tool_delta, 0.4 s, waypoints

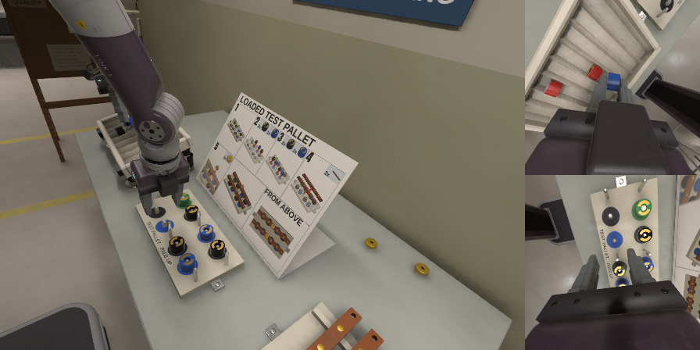R -174 398 431, -15 97 19, 80 0 60, 52. L -358 350 734, 26 94 -23, -45 -9 -89, 23. Base. Camera 514, 7 57 82, 99 -11 0

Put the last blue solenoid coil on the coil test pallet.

R570493484500533500500 L567562518473512437477 B500500500
